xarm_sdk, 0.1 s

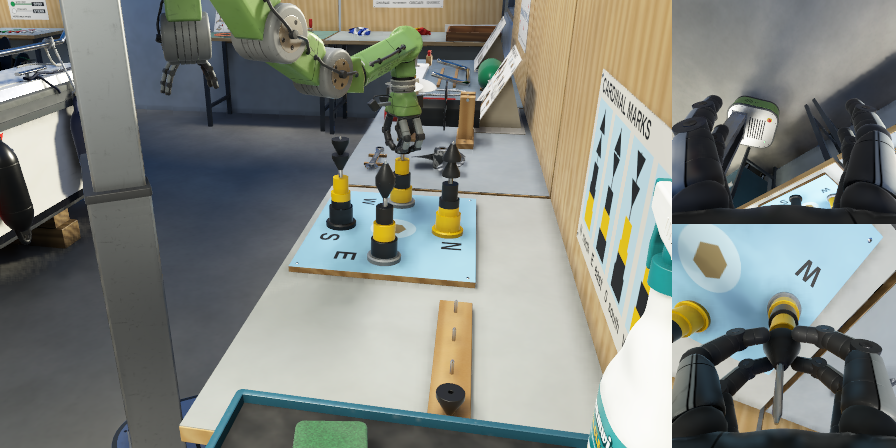R 566 82 155, 2 -2 -100, 0 100 -2, 20, tips 18 -20 131, 18 15 132, -18 14 132, -18 -18 133. L 146 622 257, 0 0 -100, 97 23 0, 126, tips 18 74 147, 18 -74 147, -18 -74 147, -18 74 147. Base. Camera -147 -1217 598, 35 85 -40, 92 -38 -1
right.set_servo_cartesian([565.6, 81.8, 155.0, -178.8, 0.9, -180.0])
right.set_gripper_position(132)
right.move_thumb(18.3, -20.3, 131.0)
right.move_index(18.4, 15.3, 132.4)
right.move_middle(-18.4, 14.4, 132.3)
right.move_ring(-18.4, -18.2, 133.4)
left.set_servo_cartesian([145.6, 622.5, 256.9, 179.9, 0.0, 103.3])
left.set_gripper_position(850)
left.move_thumb(18.4, 74.0, 146.6)
left.move_index(18.4, -74.1, 146.5)
left.move_middle(-18.4, -74.1, 146.5)
left.move_ring(-18.4, 74.1, 146.5)
base.move(0.0, 0.0, 0.0)

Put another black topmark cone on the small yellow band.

right.set_servo_cartesian([564.9, 81.2, 151.6, -178.5, 0.7, -179.9])
right.set_gripper_position(653)
right.move_thumb(18.3, -65.3, 148.0)
right.move_index(18.4, 65.4, 148.4)
right.move_middle(-18.4, 66.4, 148.3)
right.move_ring(-18.4, -65.2, 148.4)
left.set_servo_cartesian([145.8, 622.6, 256.7, 179.9, -0.1, 103.3])
base.move(-0.1, 0.0, 0.0)
